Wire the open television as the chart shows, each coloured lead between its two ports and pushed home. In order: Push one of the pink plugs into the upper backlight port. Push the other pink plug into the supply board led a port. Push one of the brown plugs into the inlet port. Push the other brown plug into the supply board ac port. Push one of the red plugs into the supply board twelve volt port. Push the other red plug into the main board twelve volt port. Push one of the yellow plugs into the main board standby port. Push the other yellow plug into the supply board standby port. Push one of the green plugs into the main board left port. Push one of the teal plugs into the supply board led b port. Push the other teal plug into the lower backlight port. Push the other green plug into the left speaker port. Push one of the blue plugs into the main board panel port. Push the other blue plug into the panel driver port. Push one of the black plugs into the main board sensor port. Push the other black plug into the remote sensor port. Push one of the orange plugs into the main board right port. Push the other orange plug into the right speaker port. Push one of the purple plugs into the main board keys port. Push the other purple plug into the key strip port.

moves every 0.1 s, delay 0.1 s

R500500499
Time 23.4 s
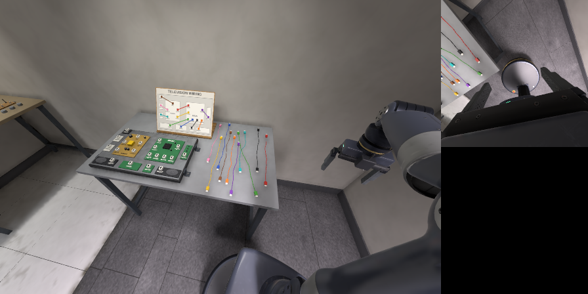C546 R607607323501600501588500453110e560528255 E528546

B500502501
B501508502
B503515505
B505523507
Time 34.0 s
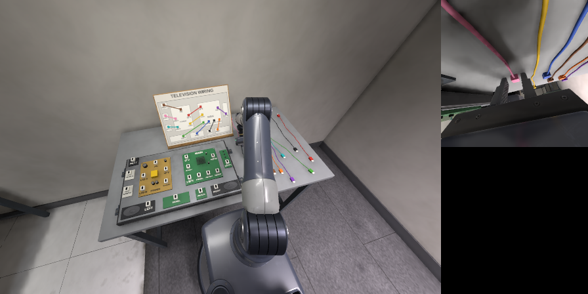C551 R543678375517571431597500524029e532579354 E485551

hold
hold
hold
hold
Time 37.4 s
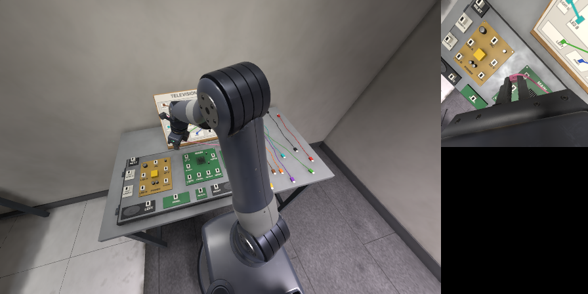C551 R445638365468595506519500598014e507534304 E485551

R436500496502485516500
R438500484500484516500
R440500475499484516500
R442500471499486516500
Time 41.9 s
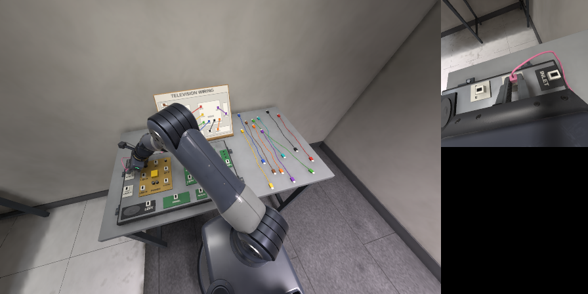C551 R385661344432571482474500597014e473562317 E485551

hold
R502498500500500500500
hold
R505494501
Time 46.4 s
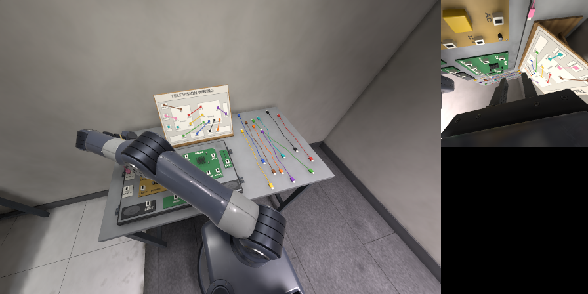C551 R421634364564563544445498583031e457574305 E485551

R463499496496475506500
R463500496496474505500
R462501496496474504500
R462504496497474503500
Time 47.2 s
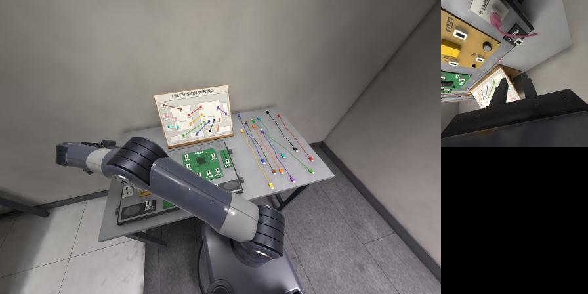C551 R389640361515574566403498524031e457569296 E485551

R498514499499495499500
R501506500500499499500
R501501500
hold
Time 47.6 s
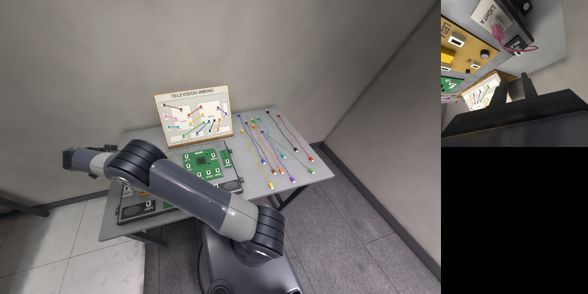C551 R387646360512574566402500517031e455572296 E485551

hold
R512498506
R524496514
R537495522
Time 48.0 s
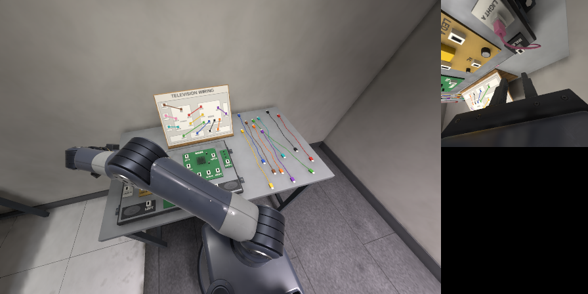C551 R390645362512574566402500517031e456570297 E485551

R545497527
R546498527
R540498523
R527498515
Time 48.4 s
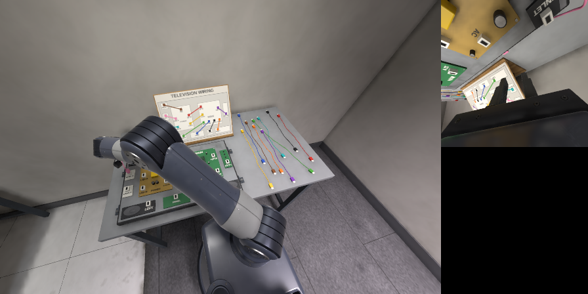C551 R408644374512574566402500517031e466560302 E485551

R515499508
R507500503
hold
hold
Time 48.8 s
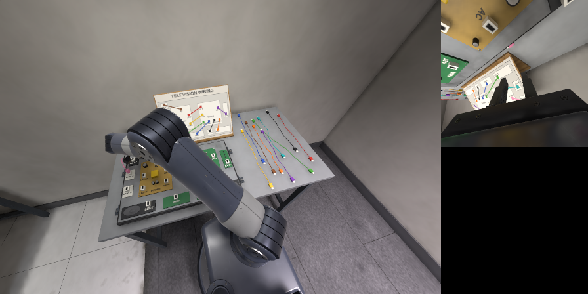C551 R414644377512574566402500517031e470556304 E485551

hold
B501507500
B502519500
B502532499
B503543499
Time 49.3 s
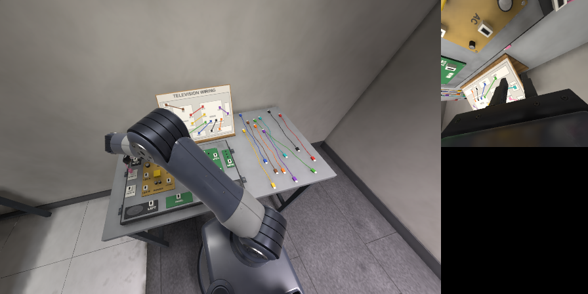C551 R414644377512574566402500517031e471556304 E485551

R500499499 B505552499
B505558499
B505561498
B505561498
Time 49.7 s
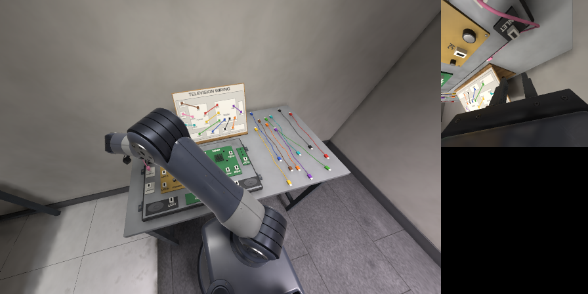C551 R414644377512574566402500517031e473556304 E485551

B505558499
B505552499
B504544499
B503532499
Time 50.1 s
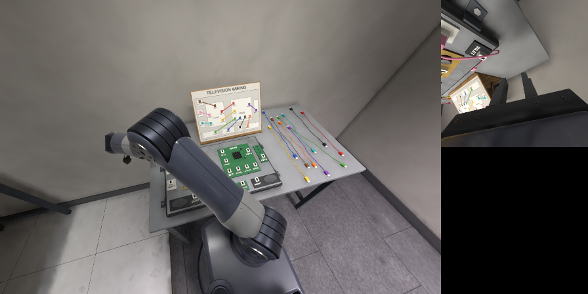C551 R414644377512574566402501517031e473556304 E485551

B502520499
hold
hold
hold
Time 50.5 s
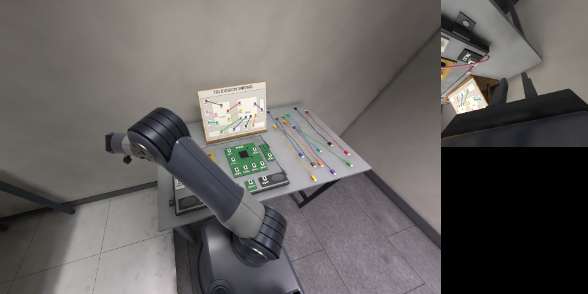C551 R415644377512574566402500518031e471556304 E485551

hold
hold
hold
hold
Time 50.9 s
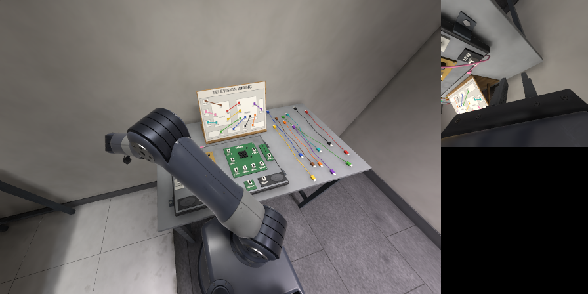C551 R414644377512574566402500517031e470556304 E485551

R512495503
R524492506500502500500
R534492509501510500500
R540496511503519499500
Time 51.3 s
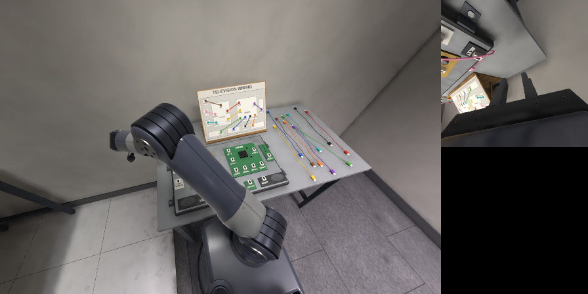C551 R421642379514574566402500520031e473553304 E485551

R540498511503524499500
R536499510503526499500
R534500510503527498500
R534502509503527497500
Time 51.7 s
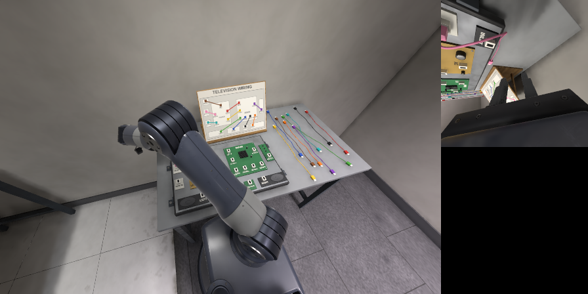C551 R437642384538571559416500554031e474555308 E485551

R534504508503527497500
R532508508503527498500
R527516507502526498500
R522523506501526497500
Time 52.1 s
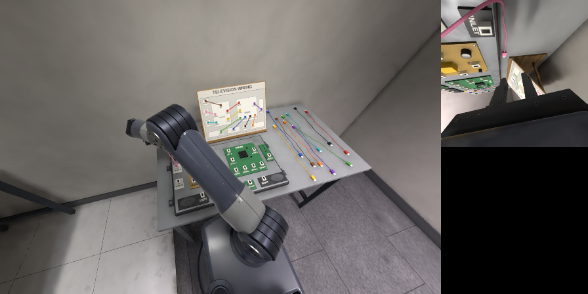C551 R451645388562567541445500584031e472562316 E485551

R517529504501521497500
R513532503501515498500
R510524501501508499500
R507513501
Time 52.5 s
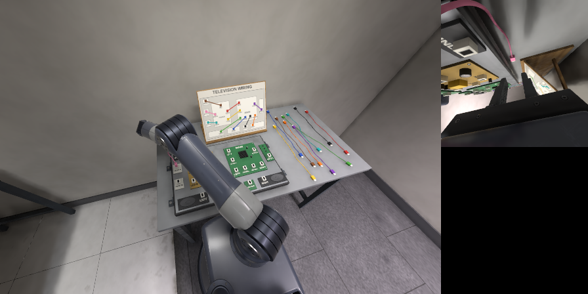C551 R458658390573564522471500596031e469578326 E485551

R504505500
R501501499
hold
hold
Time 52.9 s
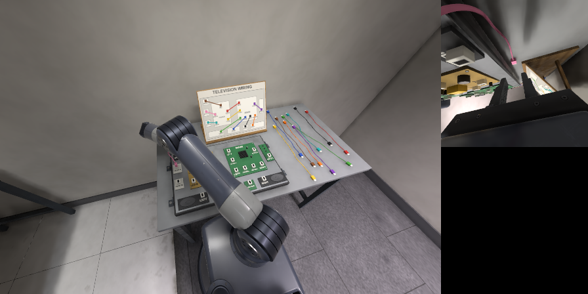C551 R459661390573564522471500596031e469580328 E485551

R515501510499501502500
R530504519499503504500
R535510523499505506500
R530518519499505506500
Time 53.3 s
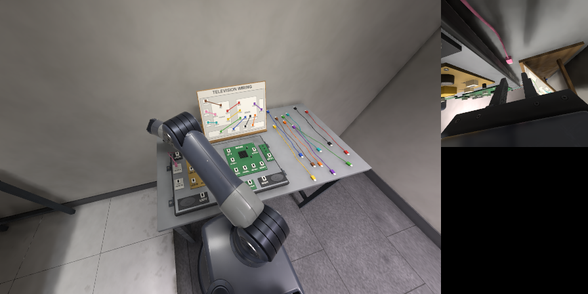C551 R467662395571567519475500597031e473579331 E485551

R519523511499504504500
R507524503
R501519500
R501514499
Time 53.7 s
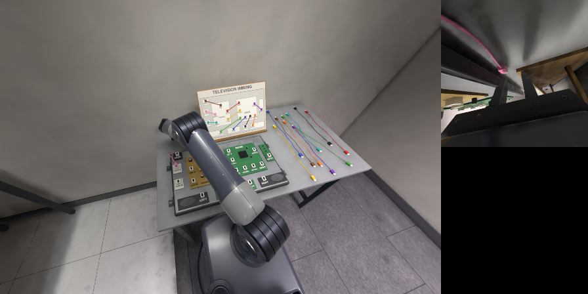C551 R473672400569571515479500598031e477583336 E485551

R501507499
R501503500
R500503505
R499503510500500500497
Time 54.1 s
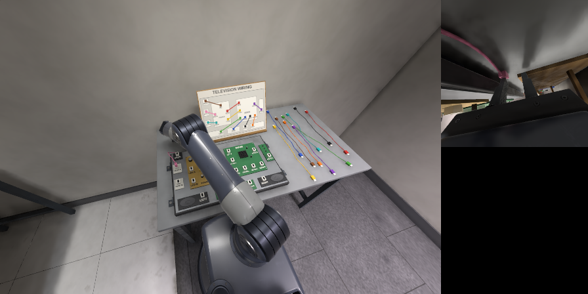C551 R473675400569571515479500598032e476586337 E485551

R498503513
R499503513
R500502507
R501501503
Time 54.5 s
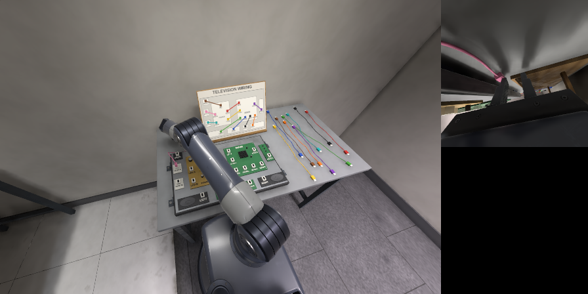C551 R472675405570570514479501598029e476591339 E485551

R502495500
R501487499
R496480495
R489479489
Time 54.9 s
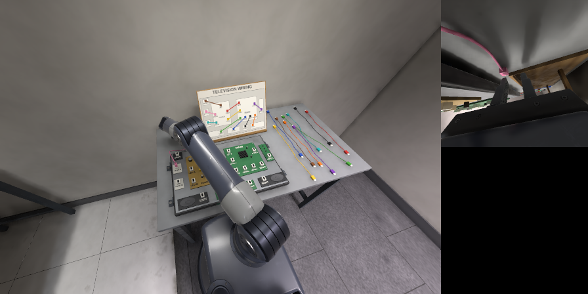C551 R471671405569570515479500598029e477589339 E485551

R483483485
R481491483
R485496486
R491499491
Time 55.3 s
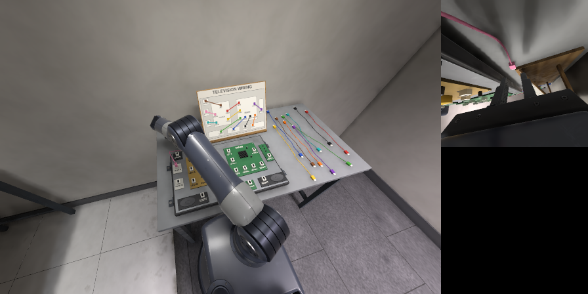C551 R464666399569571515479500598029e474585335 E485551

hold
hold
hold
hold
R514501504500501501500
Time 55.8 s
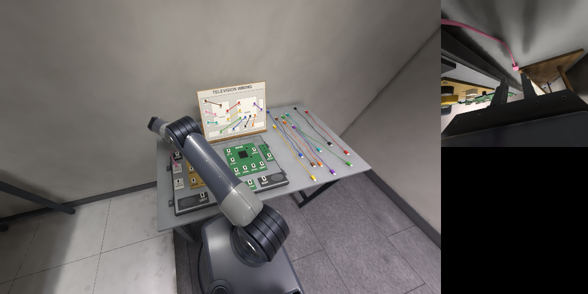C551 R462666397569571515479500598029e473585334 E485551

R526505508500502501500
R527512508500503500500
R519520505500503500500
R510521503
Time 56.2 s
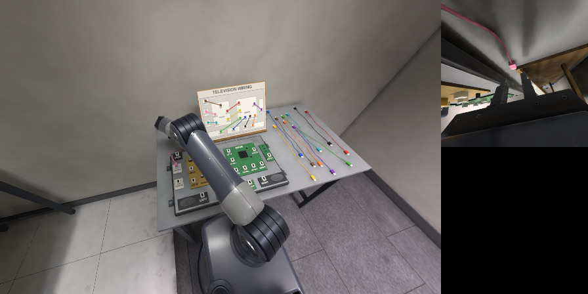C551 R470669400569571513482500598029e476584336 E485551

R504517501
R501513499
R501510499
R501505499
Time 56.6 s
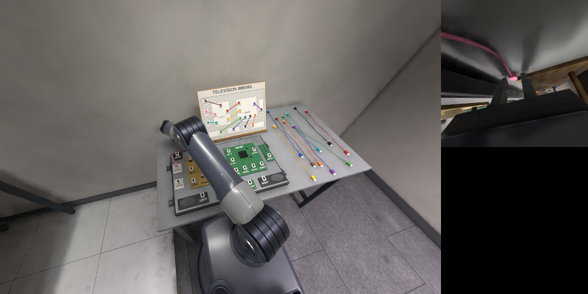C551 R473677401569571512483500599029e476589339 E485551

hold
R501503499500500500471
hold
hold
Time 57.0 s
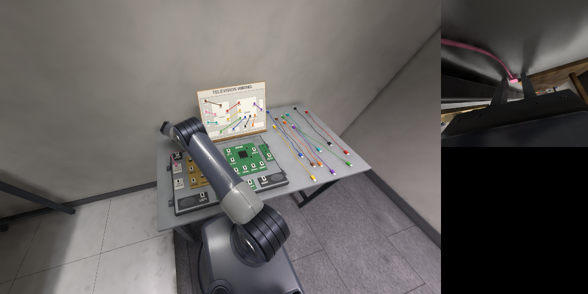C551 R472678401570571512483499599027e476590339 E485551

hold
hold
hold
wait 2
R502490499499500501500
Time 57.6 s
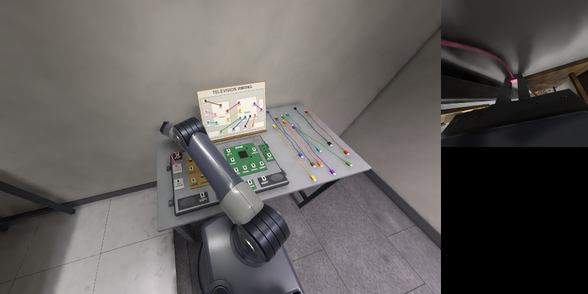C551 R472678401570570512483499599015e476590339 E485551

R502476497499500503500
R501461495498499511500
R500455491496499519500
R499457488495499525500
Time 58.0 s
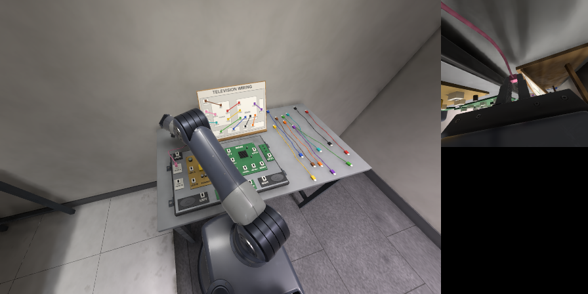C551 R473666399561578511482500598015e479580336 E485551

R498464484495499527500
R496471478494499528500
R495477471494498528500
R495483466494498528500
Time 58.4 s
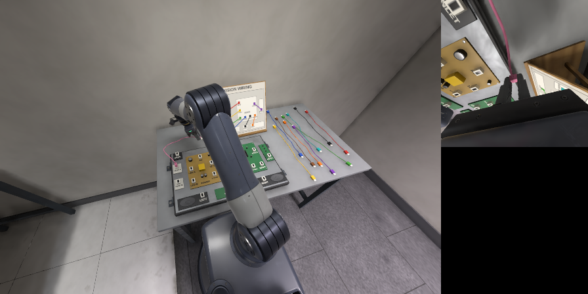C551 R471651391525597505480500598015e494555328 E485551

R495489464494499528500
R494493463493499528500
R494496462493498527500
R494499461493498527500
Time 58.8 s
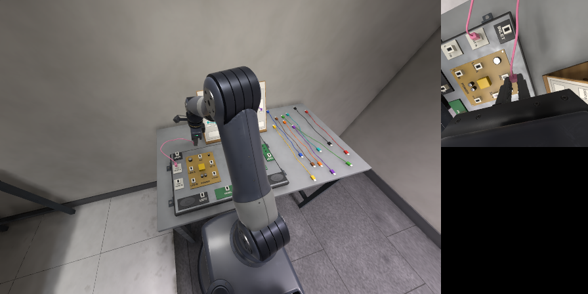C551 R468647376483598496477500597015e507541317 E485551

R494500461492498528500
R494500462492498528500
R494501462493498527500
R495510468494499521500
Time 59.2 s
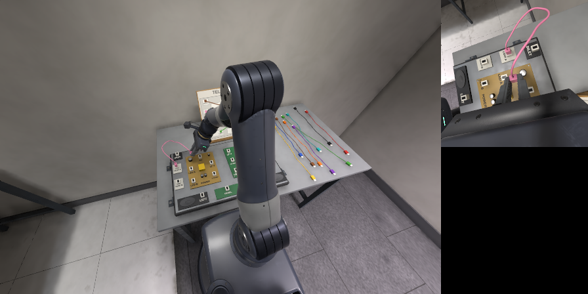C551 R465647359445582486475500597015e515536313 E485551

R496519476496499514500
R498519486498499507500
R499514495
R500507499
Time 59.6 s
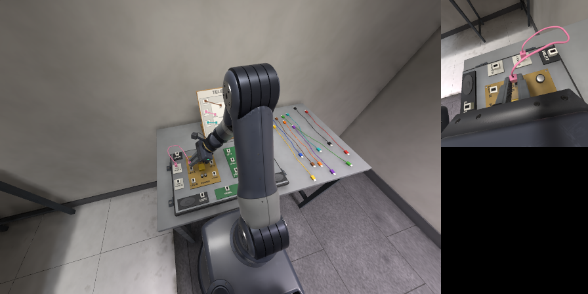C551 R464654350432571481474500596015e516540319 E485551

hold
hold
hold
R501505500500500501500
R501510500
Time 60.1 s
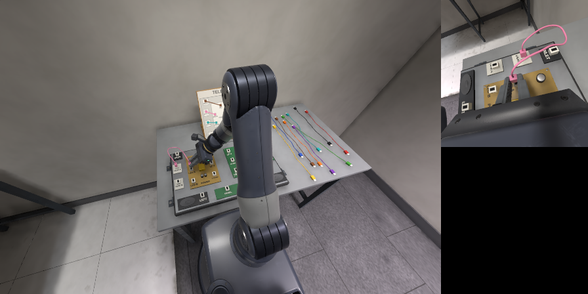C551 R464656350432571481473500596015e516541321 E485551

R501510500
R500507499
R500507499
R501508499
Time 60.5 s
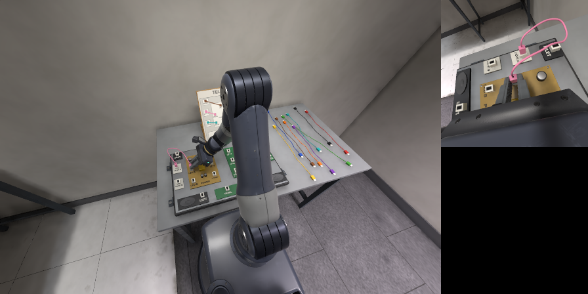C551 R464660350432570481473500596015e515543324 E485551

R500506500
hold
hold
R499507499
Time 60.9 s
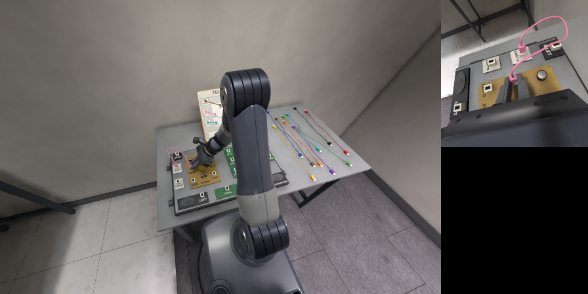C551 R464661351431570481473500596015e515545326 E485551

R498511499
R497513498
R497511499
R497512499
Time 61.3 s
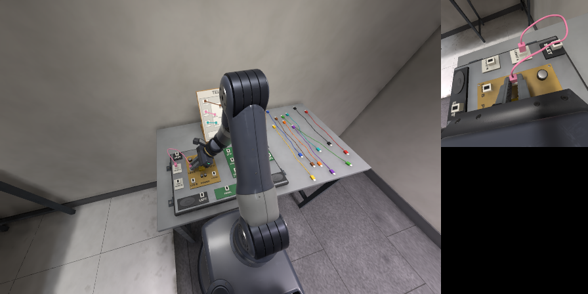C551 R463662351430569481473499596015e514546327 E485551

R497511499
R499505499
R500500500
R501498500
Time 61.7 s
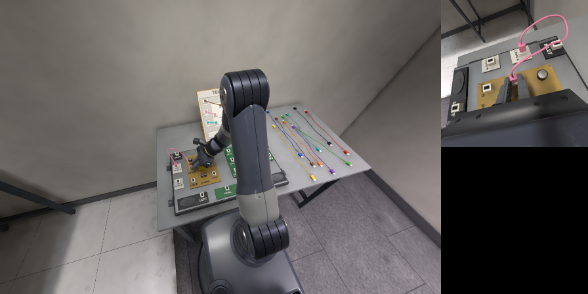C551 R464662350431570481473500596014e514545327 E485551

hold
hold
R501498500500500500512
hold
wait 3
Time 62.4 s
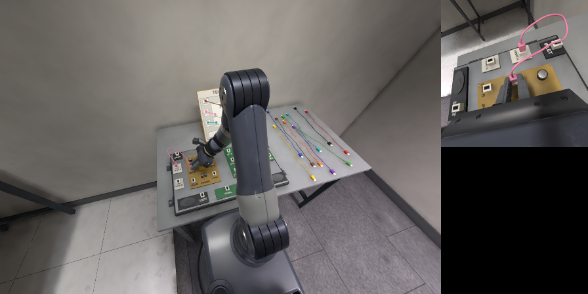C551 R464662350432571481473500596014e514545326 E485551

hold
hold
hold
R504495500
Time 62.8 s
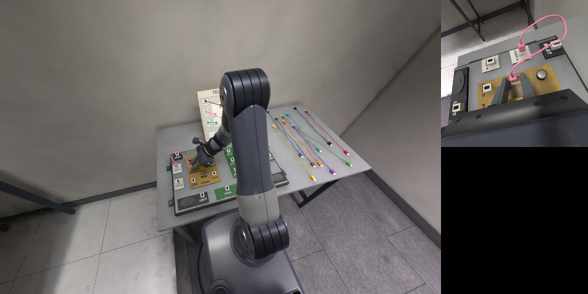C551 R464662350432571481473500596026e515545326 E485551

R511486502
R517473504500500500505
R520460505
R518452504
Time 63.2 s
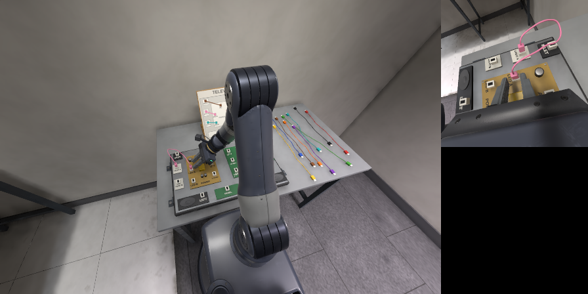C551 R468655351432571481473500596028e518541322 E485551

R513448502
R507449501
R502455500
R501465500
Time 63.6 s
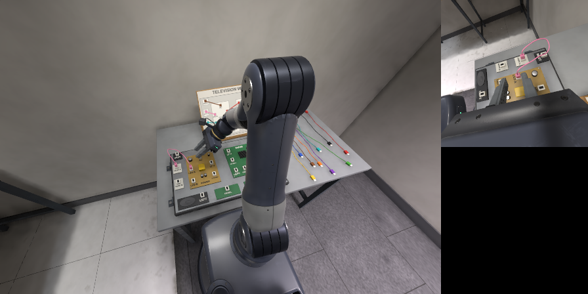C551 R474633353432571481474500596031e524532306 E485551

R501479500
R500490500
R500496500
hold
